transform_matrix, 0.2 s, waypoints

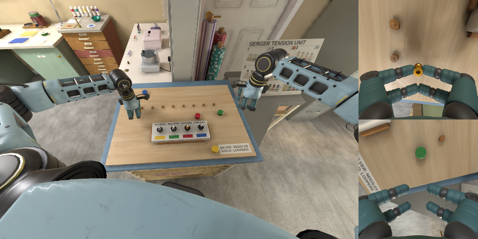R 563 -172 116, 0 0 -100, 100 8 0, 28, tips 19 -22 109, 19 22 109, -19 22 109, -19 -21 109. L 430 342 35, 0 0 -100, -89 -46 0, 9, tips 19 12 108, 19 -13 108, -19 -6 105, -19 6 105. Base. Head 15 57. Camera 122 20 561, 53 14 -84, 26 -96 0
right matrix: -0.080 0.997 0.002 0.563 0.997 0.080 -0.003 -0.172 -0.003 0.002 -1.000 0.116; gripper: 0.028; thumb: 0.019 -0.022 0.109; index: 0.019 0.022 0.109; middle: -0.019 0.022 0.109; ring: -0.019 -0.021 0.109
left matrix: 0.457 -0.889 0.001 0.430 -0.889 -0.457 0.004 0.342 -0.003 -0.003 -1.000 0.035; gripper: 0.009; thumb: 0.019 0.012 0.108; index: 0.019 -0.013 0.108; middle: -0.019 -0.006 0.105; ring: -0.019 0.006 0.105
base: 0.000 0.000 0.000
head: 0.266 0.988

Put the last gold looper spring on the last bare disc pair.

right matrix: -0.080 0.997 0.002 0.563 0.997 0.080 -0.002 -0.172 -0.002 0.002 -1.000 0.116; middle: -0.019 0.021 0.109
left matrix: 0.434 -0.901 0.000 0.428 -0.901 -0.434 0.004 0.278 -0.003 -0.002 -1.000 0.048; gripper: 0.000; thumb: 0.019 0.008 0.106; index: 0.019 -0.007 0.104; middle: -0.019 -0.007 0.105; ring: -0.019 0.007 0.105
